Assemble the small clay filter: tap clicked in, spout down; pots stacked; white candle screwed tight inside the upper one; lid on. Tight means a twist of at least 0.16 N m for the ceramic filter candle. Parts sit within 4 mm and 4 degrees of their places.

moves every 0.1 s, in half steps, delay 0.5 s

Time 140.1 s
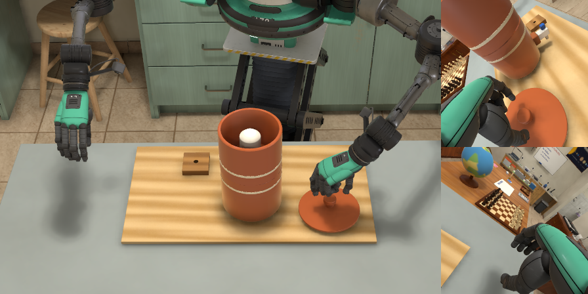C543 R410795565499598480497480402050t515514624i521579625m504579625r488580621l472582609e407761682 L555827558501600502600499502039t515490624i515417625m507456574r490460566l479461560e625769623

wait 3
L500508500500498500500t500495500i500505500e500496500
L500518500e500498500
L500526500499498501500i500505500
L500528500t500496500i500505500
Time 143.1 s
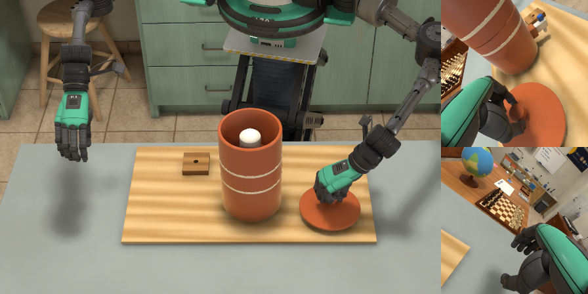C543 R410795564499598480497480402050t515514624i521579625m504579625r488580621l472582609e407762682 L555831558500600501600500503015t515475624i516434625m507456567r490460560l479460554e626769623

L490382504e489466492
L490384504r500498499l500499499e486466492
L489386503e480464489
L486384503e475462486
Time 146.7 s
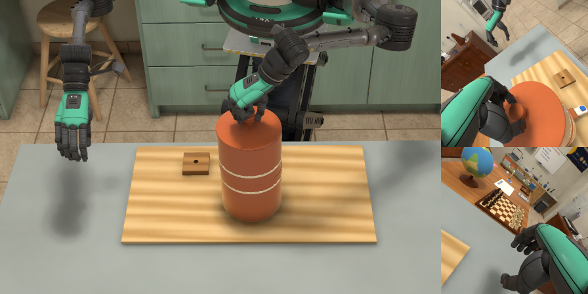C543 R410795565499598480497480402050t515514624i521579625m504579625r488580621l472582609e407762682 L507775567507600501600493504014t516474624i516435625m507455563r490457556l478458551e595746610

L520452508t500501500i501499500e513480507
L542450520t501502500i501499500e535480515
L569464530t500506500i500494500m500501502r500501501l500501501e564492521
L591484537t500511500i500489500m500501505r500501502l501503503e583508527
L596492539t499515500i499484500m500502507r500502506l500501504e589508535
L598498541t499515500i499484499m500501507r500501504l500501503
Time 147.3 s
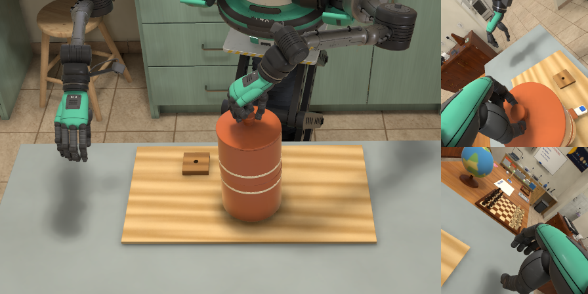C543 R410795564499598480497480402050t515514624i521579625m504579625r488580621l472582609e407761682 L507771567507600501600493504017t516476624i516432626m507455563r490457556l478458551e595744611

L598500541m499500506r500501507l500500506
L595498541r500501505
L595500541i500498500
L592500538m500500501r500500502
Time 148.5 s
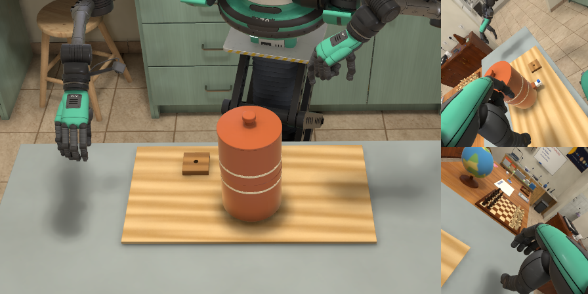C543 R410795565499598480497480402050t515514624i521579625m504579625r488580621l472582609e407761682 L557764588507600501600493505048t515496624i515410625m506457574r490460566l478461559e635752634

hold
hold
hold
hold
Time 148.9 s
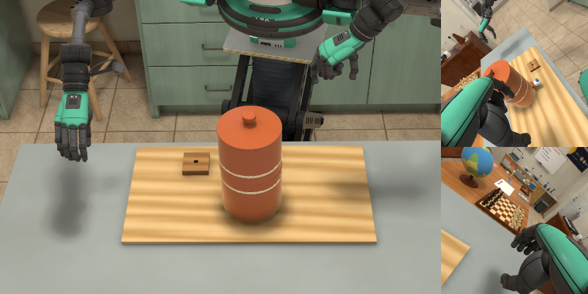C543 R410795565499598480497480402050t515514624i521579625m504579625r488580621l472582609e407761682 L557764588507600501600493504048t515496624i515410625m506457574r490460566l478461559e635752634

hold
hold
hold
hold
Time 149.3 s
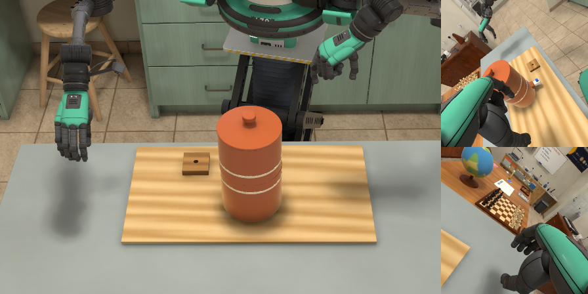C543 R410795565499598480497480402050t515514624i521579625m504579625r488580621l472582609e407761682 L557764588507600501600493505048t515496624i515410625m506457574r490460566l478461559e635752634

hold
hold
hold
hold
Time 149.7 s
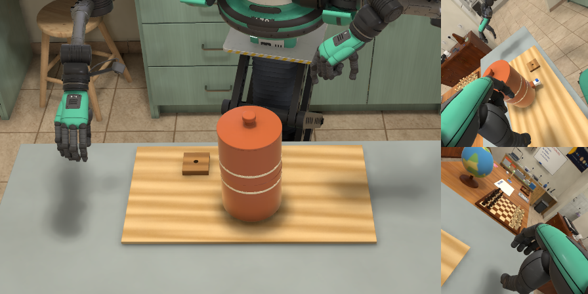C543 R410795565499598480497480402050t515514624i521579625m504579625r488580621l472582609e407761682 L557764588507600501600493505048t515496624i515410625m506457574r490460566l478461559e635752634

done
